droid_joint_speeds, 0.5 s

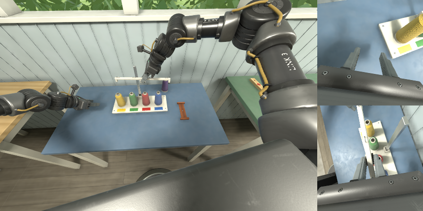R joints 109 23 -110 91 -43 19 -86, 610 -55 266, 15 52 -84, 96 -28 -1, 19. L joints 92 46 -121 87 -19 2 -88, 665 287 93, 48 -43 -76, -66 -75 0, 50. Torso joints 710. Base. Head -14 52. Camera 123 -19 639, 60 -15 -79, -25 -97 0

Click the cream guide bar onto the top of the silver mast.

[0.11, -0.32, -0.16, -0.88, -0.06, 0.70, -0.41, 1.00, 0.00, 0.00, 0.00, 0.00, 0.00, 0.00, 0.00, 0.54, 0.000, 0.000, 0.000, 0.000, 0.00, 0.00]
